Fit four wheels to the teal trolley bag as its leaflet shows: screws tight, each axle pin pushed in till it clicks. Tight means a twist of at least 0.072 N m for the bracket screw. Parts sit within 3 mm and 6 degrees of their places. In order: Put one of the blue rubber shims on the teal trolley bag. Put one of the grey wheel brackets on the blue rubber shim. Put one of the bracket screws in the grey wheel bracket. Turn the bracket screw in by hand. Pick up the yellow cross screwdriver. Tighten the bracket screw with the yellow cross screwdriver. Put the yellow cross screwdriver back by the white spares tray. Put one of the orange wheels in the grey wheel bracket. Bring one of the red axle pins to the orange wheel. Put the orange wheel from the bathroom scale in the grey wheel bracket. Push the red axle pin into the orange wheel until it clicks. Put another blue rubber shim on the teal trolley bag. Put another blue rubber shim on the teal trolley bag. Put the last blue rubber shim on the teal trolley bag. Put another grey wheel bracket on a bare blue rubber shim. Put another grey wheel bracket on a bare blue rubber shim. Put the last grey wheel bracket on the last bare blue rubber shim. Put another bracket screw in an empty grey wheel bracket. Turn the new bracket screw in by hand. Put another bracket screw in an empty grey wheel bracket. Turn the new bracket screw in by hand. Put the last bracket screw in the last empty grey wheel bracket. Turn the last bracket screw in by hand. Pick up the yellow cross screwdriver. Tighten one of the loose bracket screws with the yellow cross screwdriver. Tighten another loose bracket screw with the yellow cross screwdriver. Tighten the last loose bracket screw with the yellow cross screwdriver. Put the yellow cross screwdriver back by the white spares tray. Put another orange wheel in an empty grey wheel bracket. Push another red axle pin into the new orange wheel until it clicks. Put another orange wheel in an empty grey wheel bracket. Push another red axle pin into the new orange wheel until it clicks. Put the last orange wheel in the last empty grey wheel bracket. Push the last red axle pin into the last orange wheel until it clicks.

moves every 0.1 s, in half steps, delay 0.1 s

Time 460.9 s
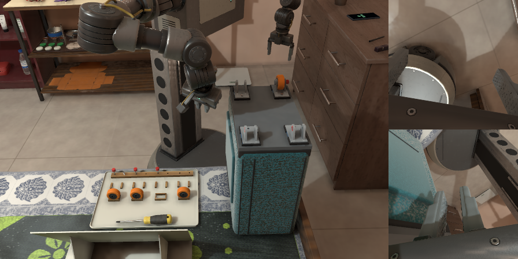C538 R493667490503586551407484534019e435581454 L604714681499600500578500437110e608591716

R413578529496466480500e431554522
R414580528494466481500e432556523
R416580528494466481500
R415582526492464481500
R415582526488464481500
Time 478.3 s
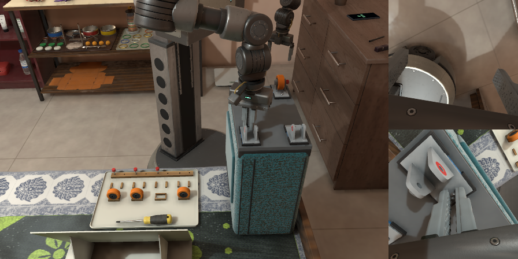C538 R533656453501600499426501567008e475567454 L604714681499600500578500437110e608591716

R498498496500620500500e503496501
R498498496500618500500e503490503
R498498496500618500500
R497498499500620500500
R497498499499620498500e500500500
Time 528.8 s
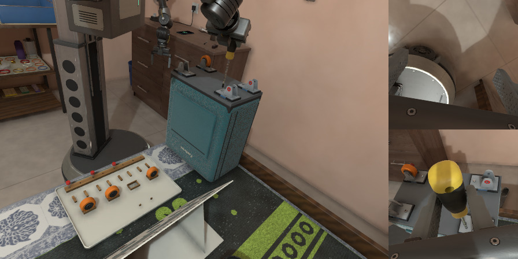C534 R532536432536551578591500458033e441502367 L460636647500600499599500487110e444513679

R431568428484500513500e446502483
R436582432476502523500e467494491
R438594438470502527500e482492495
R440598445470502527500e494496500
R444604446470504527500
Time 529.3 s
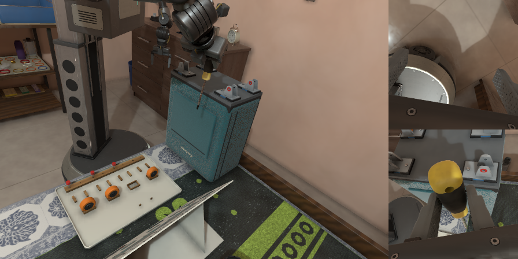C534 R517554416528568568590506456033e433503364 L460636647500600499599500487110e445513679

R447608449468504526500
R450608453468506526500
R453610456468506526500
R456610459468506526500
R459610461467506524500
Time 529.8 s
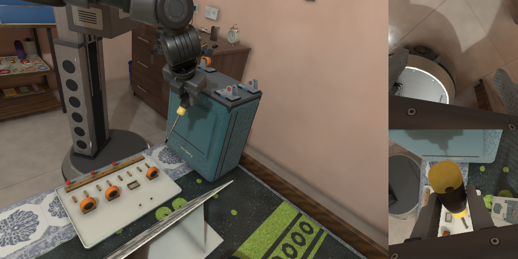C534 R503584403511589544585515449033e436506365 L460636647500600499599500487110e445513679

R461612463468508522500e535514509
R462612466468508522500
R465612467468508522500
R467614470466508521500
R470614473466508521500
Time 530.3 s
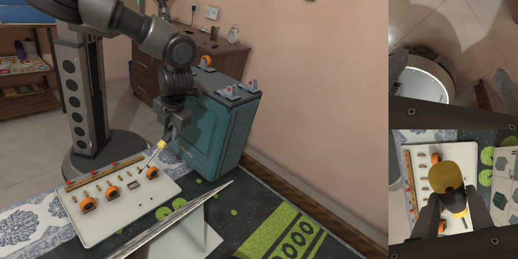C534 R495610395496598520579515440033e448513369 L460636647500600499599500487110e445513679

R471612474467508519500
R475614475465508519500
R478614479465508519500e570582553
R479614481465508519500
R483614483465508519500
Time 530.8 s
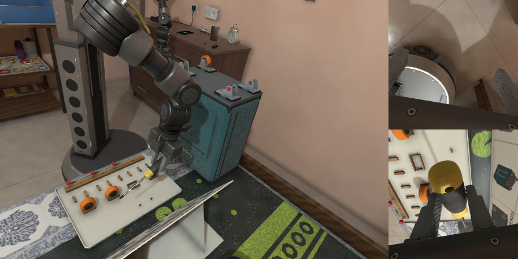C534 R488642389477597489571509430033e465531381 L460636647500600499599500487110e445513679

R487612484466506517500e557608586
R489608489469506514500e544614592
R491592495477504508500
R497568497488502504500
R501538498
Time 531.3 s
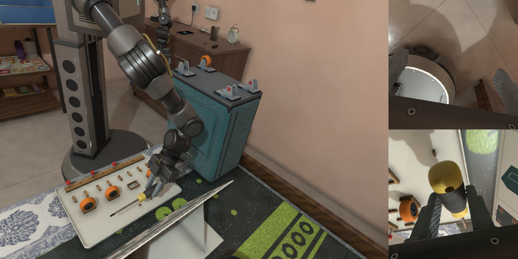C534 R485666386466589470567501426033e475555401 L460636647500600499599500487110e445513679

hold
hold
hold
R500516500
R500532500
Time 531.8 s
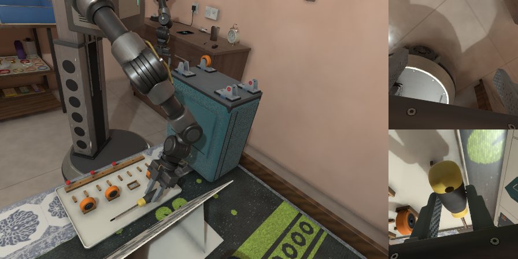C534 R485669386466589470567500426033e475557403 L460636647500600499599500487110e445513679

R499538502
R502530501
R500518500
R500510500e490514505
Re490510498
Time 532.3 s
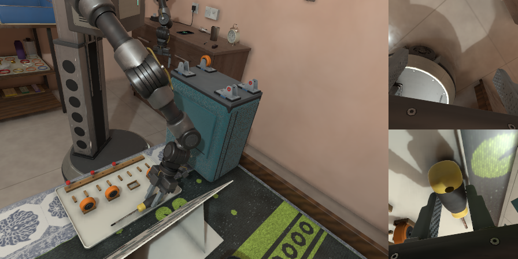C534 R486676386466589470567500426033e475564409 L460636647500600499599500487110e444513679

hold
hold
hold
R500500500500500500511
hold
hold
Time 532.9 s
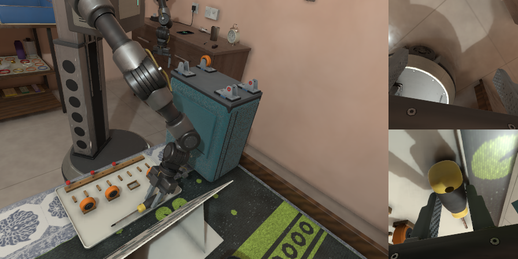C534 R485677386466589470567500426041e474565408 L460636647500600499599500487110e444513679

hold
R499482502
R500450500
R499434513501500496500
R497444535508500490500
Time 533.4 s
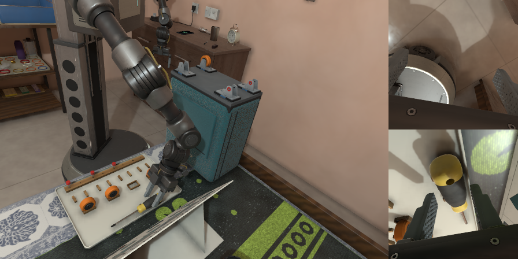C534 R486670386467589470567500426044e473557401 L460636647500600499599500487110e444513679

R493460562514498486500
R494472577518498481500
R493480590522500476500
R492484593525500475500
R492490593524500477500
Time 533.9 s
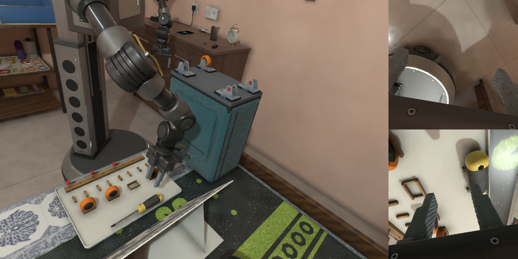C534 R484661406484597484568499427044e465550388 L460636647500600499599500487110e444513679

R495494590524498477500e472498478
R496502578521498480500
R495510558515500484500
R496514539511500489500
hold
